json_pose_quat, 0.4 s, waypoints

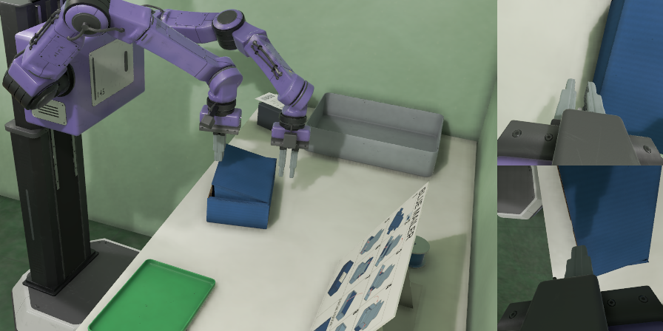R 483 -75 904, 0 0 -100, 96 27 0, 0. L 634 18 850, 5 -17 -99, -96 -27 0, 16. Base. Camera 1028 -1306 1670, -30 81 -51, 92 39 7
{"right": {"position": [0.483, -0.075, 0.904], "rotation": [0.000, 0.605, 0.796, 0.002], "gripper": 0.000}, "left": {"position": [0.634, 0.018, 0.850], "rotation": [0.051, 0.794, -0.602, 0.070], "gripper": 0.016}, "base": [0.000, 0.000, 0.000]}

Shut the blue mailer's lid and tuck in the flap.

{"right": {"position": [0.521, -0.064, 0.870], "rotation": [0.000, 0.605, 0.796, 0.001]}, "left": {"position": [0.585, 0.093, 0.909], "rotation": [0.007, 0.844, -0.528, 0.090]}}
